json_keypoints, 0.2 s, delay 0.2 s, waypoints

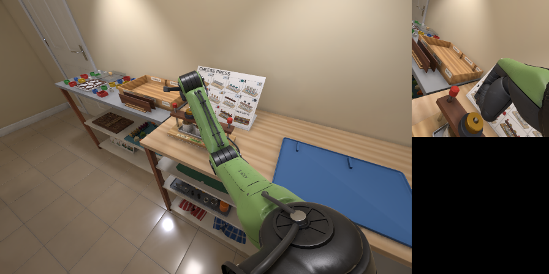R 710 -382 1083, 37 -9 -92, 78 -52 36, 0, tips 21 44 81, 17 47 124, 6 43 74, -10 41 66. Base. Head -38 41. Camera 117 -51 1431, 59 -46 -66, -61 -79 0
{"arm": {"points": [665.8, -370.6, 1194.1, 702.3, -376.7, 1079.5, 717.8, -387.0, 1086.7], "thumb": [21.5, 43.7, 80.8], "index": [17.4, 46.7, 124.2], "middle": [6.0, 43.5, 74.2], "ring": [-10.4, 40.5, 66.1]}, "base": [0.0, 0.0, 0.000], "head": [-0.661, 0.721]}

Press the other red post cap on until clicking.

{"arm": {"points": [664.8, -372.3, 1193.7, 701.4, -378.2, 1079.1, 716.9, -388.6, 1086.3], "thumb": [21.6, 44.2, 81.3], "index": [17.7, 46.3, 124.0], "middle": [6.0, 43.5, 74.1], "ring": [-10.4, 40.4, 66.7]}, "base": [0.0, 0.0, -0.204], "head": [-0.658, 0.722]}
